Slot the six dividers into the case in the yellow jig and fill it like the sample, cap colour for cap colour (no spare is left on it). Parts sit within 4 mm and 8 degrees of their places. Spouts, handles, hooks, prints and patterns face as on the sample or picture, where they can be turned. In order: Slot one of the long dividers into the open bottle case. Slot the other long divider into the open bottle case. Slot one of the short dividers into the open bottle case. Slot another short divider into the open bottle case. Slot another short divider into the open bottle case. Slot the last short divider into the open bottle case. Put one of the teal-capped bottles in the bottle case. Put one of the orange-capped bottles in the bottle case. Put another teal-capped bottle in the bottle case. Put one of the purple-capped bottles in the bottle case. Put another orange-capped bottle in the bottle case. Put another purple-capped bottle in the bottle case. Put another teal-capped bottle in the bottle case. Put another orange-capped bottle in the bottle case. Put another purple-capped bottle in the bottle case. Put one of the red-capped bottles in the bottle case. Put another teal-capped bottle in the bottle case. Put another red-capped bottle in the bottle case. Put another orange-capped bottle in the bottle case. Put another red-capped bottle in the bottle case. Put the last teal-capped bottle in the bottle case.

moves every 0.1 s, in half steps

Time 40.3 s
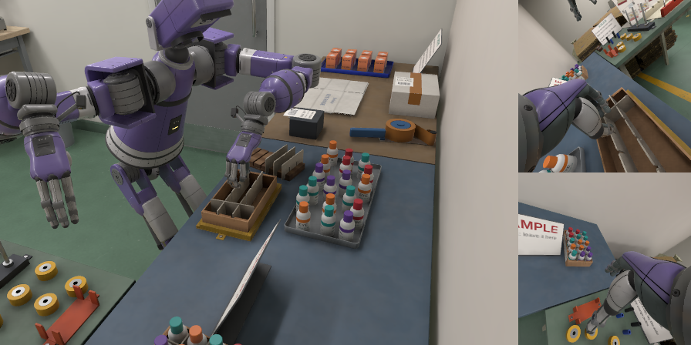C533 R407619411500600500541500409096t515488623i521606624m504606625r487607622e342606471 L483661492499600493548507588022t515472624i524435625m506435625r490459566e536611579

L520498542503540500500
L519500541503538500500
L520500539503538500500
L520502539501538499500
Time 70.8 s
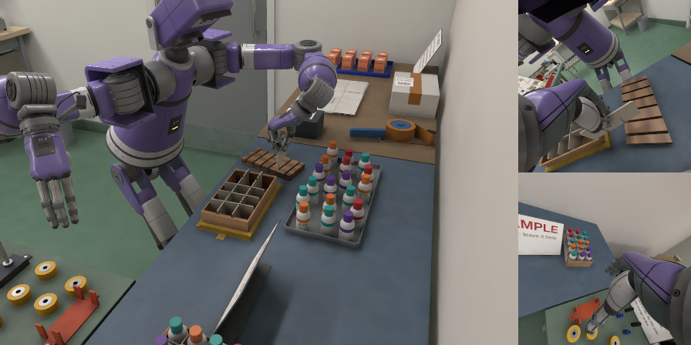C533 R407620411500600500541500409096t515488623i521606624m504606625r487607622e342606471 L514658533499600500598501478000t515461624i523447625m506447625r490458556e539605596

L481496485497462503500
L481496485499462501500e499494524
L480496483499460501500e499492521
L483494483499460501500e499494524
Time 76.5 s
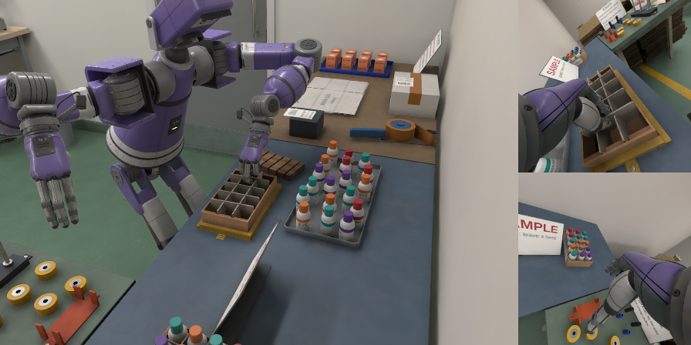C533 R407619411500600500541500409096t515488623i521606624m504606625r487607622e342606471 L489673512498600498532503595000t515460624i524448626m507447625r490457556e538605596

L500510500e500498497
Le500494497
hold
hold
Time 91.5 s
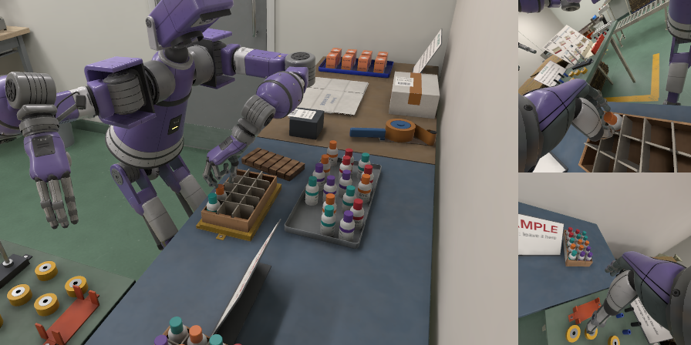C533 R406620411500600500541500409096t515488623i521606624m504606625r487607622e342605472 L474659491500600497594501534033t515477625i524430625m506429625r490459560e530605562

L591464513500486500500r500502506e523482551
L605480516503476500500t500501500r500501505e525486561
L610490516503470500500e522492561
L609494514500468500500e518496556
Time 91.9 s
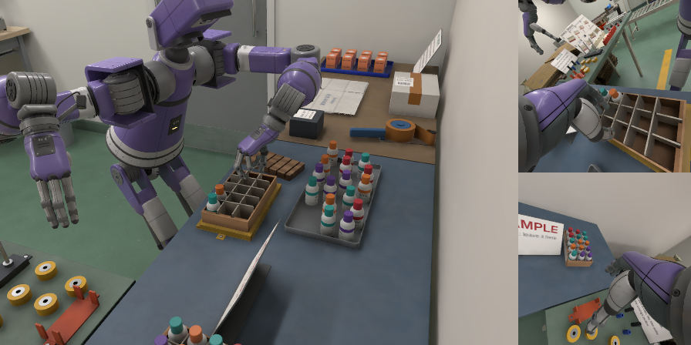C533 R407619411500600500541500409096t515488623i521606624m504606625r487607622e342606471 L495655494500600498587501550037t515479624i524427625m506427625r490460565e535603573

L612496517501466499500e515498554
L612496517503466500500e512500551
L609498517503468500500e508496541
L610498516501470499500
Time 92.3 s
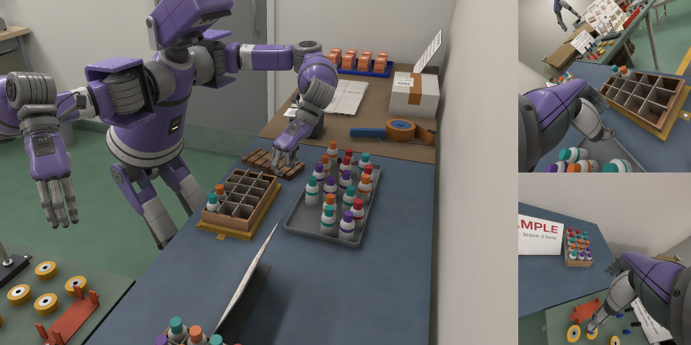C533 R407619411500600500541500409096t515488623i521606624m504606625r487607622e342606471 L519654497500600500572500569037t515479624i524427625m506427625r490460566e537603584

L608502516501476499500
L594514516500486500500
L561520509500494500500
L528526503
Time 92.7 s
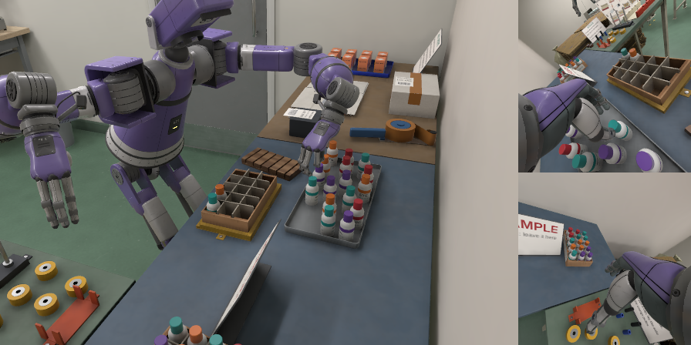C533 R407619411500600500541500409096t515488623i521606624m504606625r487607622e342605472 L536657500499600500565500576037t515479624i524427625m506427625r490460566e538605588

L504520499
hold
L500500500
hold
L500502500t500496500i499503500m500503500
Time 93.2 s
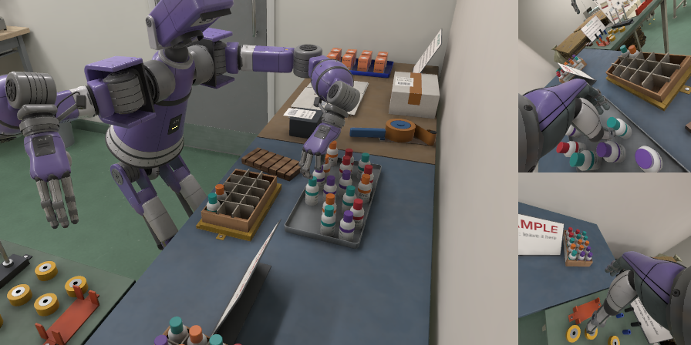C533 R407619411500600500541500409096t515488623i521606624m504606625r487607622e342605472 L536659500500600500565500576037t515479624i524427625m506427625r490460566e538606587

L500512500t500494500i499505500m500505500
L500522500i500505500m500505500
L500528500t500495500i500505500m500505500
L500526500t500496500i500505500m500505500e500506500
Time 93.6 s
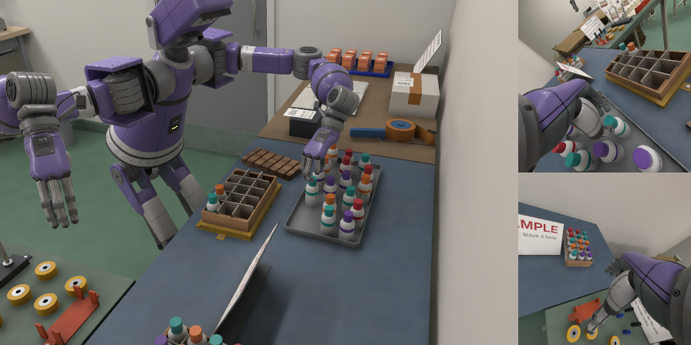C533 R407619411500600500541500409096t515488623i521606624m504606625r487607622e342605472 L536662500500600500565500576026t515473624i524433625m506433625r490460566e538608587

L500522500t500496500i500505500m500505500
L500514500t500496500i500505500m500505500
L500508500t500498500i500505500m500506500
Lt500498499i500501499m500501499
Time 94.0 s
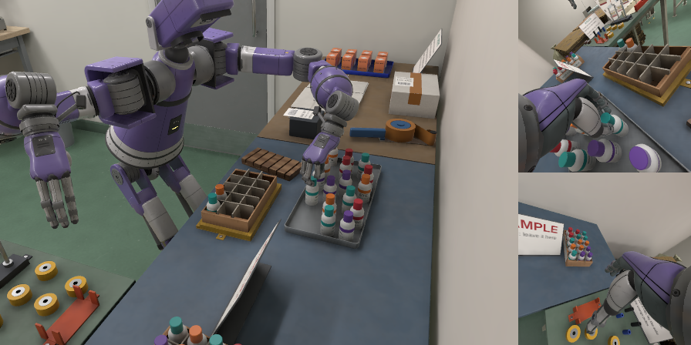C533 R406619411500600500541500409096t515488623i521606624m504606625r487607622e342605472 L536666500500600500565500576019t515471625i524438626m506438626r490460566e538609587

Lt501492498i499503499m500503498r500500499
L500500500500498500500t501485496i499504498m500504497r500500497
L500486500t501485495i499506498m500506497
L497468500i499507498m500507498r500500497
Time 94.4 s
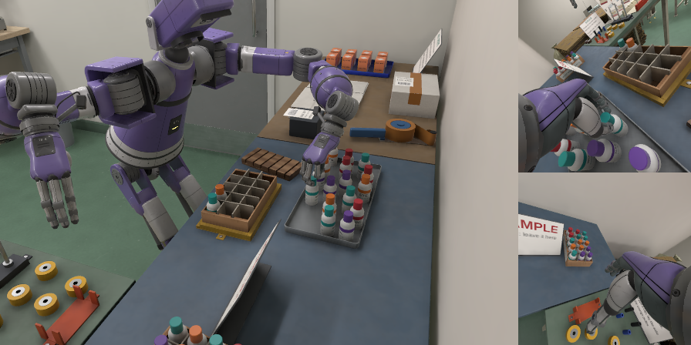C533 R407620411500600500541500409096t515488623i521606624m504606625r487607622e342605472 L536665500500600500565500576017t515469624i524437625m506438625r490460563e538609587

L486440500t501487496i499508498m500508497r500500497
L469422500500502500500e501456504
L438428498500510500500m500507497r500500497
L411452500500518500500
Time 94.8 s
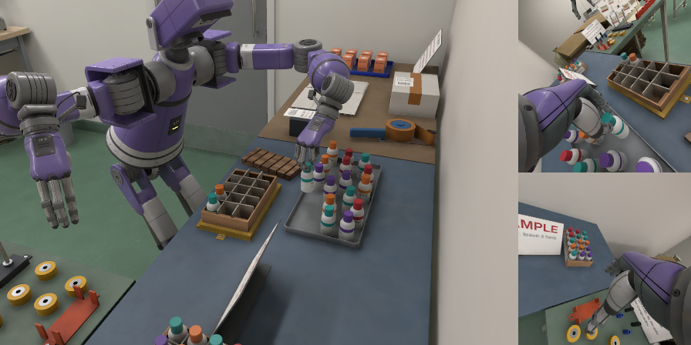C533 R407620411500600500541500409096t515488623i521606624m504606625r487607622e342606471 L529652500500600500567500574016t515469624i524438625m506439625r490460560e538602588

L391470500500528500500r500499497
L388484500501532501500e495488476
L385490500501536501500e494488469
L387492498500536500500r500499499e491490458
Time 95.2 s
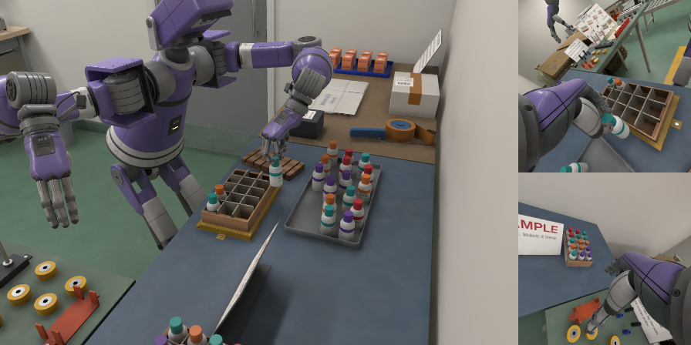C533 R407619411500600500541500409096t515488623i521606624m504606625r487607622e342606471 L506647500501600500582499558016t515469624i524438625m506439625r490459557e537599584

L387492498500536500500e490496453
L388492500501532501500e485492446
L394498500501526501500r500499499e485492452
L401504498499518501500e484494454
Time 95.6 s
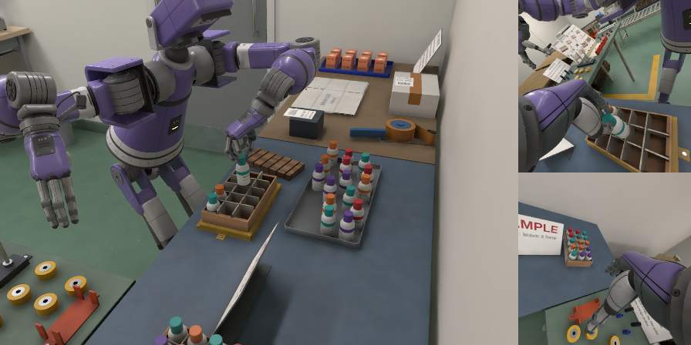C533 R407619411500600500541500409096t515488623i521606624m504606625r487607622e342605471 L482646500501600500593499537016t515469624i524438625m506439625r490458557e534597573

L436516499499508501500
L469524500
L493518501
hold
